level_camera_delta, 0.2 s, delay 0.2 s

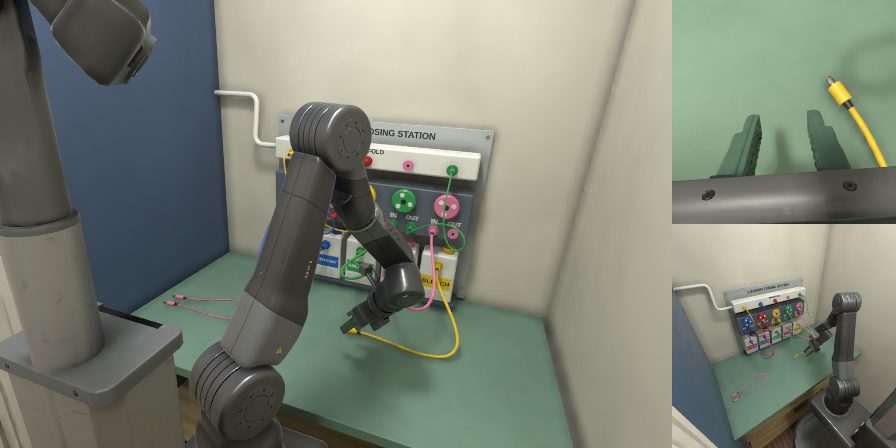R 63 570 810, -45 77 45, 71 0 70, 38. Base. Camera 663, 1 35 94, 100 -4 0

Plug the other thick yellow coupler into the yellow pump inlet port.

R524539568500487500500 B500500500
